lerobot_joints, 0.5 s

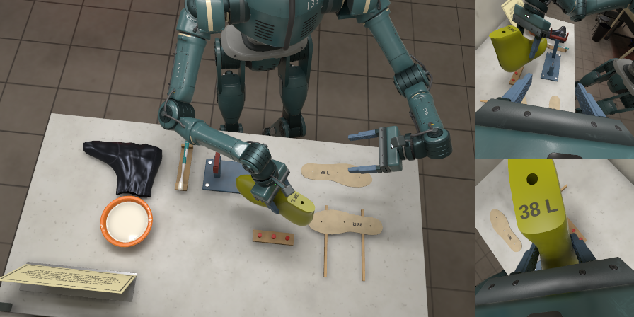R joints 56 23 -44 89 -123 87 -3, 572 -82 204, 32 37 -88, 74 -67 -1, 61. L joints 57 28 -28 78 -76 102 -62, 502 118 303, -22 -81 -55, -96 27 0, 85. Torso joints 443. Base. Camera 865 -302 1346, -35 10 -93, 17 98 4
{"right_j1.pos": 55.7, "right_j2.pos": 23.5, "right_j3.pos": -44.0, "right_j4.pos": 89.4, "right_j5.pos": -123.1, "right_j6.pos": 86.7, "right_j7.pos": -2.6, "right_grip.pos": 55, "left_j1.pos": 56.6, "left_j2.pos": 27.8, "left_j3.pos": -27.7, "left_j4.pos": 77.6, "left_j5.pos": -76.2, "left_j6.pos": 102.2, "left_j7.pos": -62.3, "left_grip.pos": 77, "t1.pos": 443.0, "forward.pos": 0.0, "left.pos": 0.0, "turn_left.pos": 0.0}

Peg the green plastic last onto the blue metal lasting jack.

{"right_j1.pos": 52.3, "right_j2.pos": 22.8, "right_j3.pos": -46.5, "right_j4.pos": 100.4, "right_j5.pos": -117.3, "right_j6.pos": 90.4, "right_j7.pos": -10.6, "right_grip.pos": 47, "left_j1.pos": 56.5, "left_j2.pos": 27.9, "left_j3.pos": -27.6, "left_j4.pos": 77.8, "left_j5.pos": -76.2, "left_j6.pos": 102.1, "left_j7.pos": -62.2, "left_grip.pos": 77, "t1.pos": 443.5, "forward.pos": -0.1, "left.pos": 0.2, "turn_left.pos": 0.0}
